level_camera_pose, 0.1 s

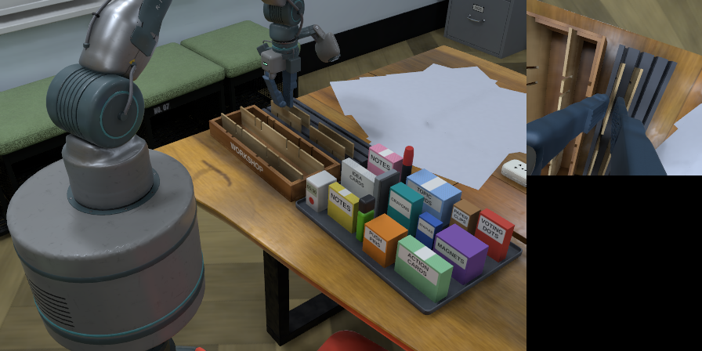R 37 716 1337, 2 100 0, 83 -1 56, 10. Base. Camera 1556, -2 58 82, 100 3 0
R509679584502600500583499556010 B500500500

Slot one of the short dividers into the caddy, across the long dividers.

R509680584501600500583499556010
